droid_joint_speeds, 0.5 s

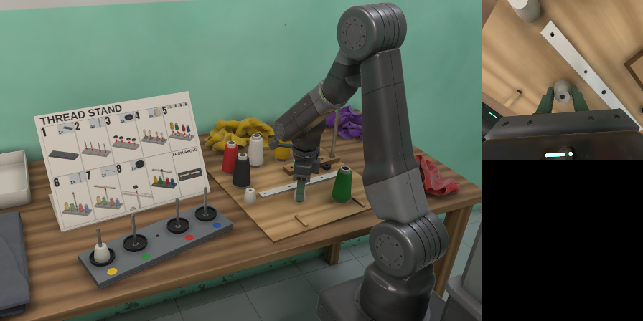R joints -10 32 104 0 44 -44, 463 6 29, 0 0 -100, 82 -58 0, 34. Torso joints 357. Base. Camera -488 649 777, 78 -37 -50, -41 -91 3

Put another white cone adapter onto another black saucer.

[-0.10, -0.21, -0.09, 0.00, 0.31, 0.10, 0.74, 0.000, 0.000, 0.000, 0.000]
